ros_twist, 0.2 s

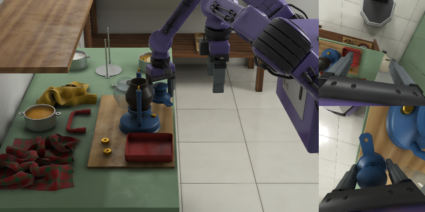R 466 -441 62, 0 0 -100, 91 41 0, 73. L 344 -18 332, 0 0 -100, 0 100 0, 94. Base. Camera 569 1257 972, -5 -87 -49, -100 6 0

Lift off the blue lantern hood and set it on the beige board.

right_twist: {linear: {x: 0.001, y: -0.003, z: -0.098}, angular: {x: 0.00, y: 0.03, z: -0.54}}
right_gripper: {position: 0.063}
left_twist: {linear: {x: 0.000, y: 0.000, z: 0.000}, angular: {x: 0.00, y: 0.00, z: 0.00}}
left_gripper: {position: 0.094}
cmd_vel: {linear: {x: 0.000, y: 0.000}, angular: {z: 0.00}}
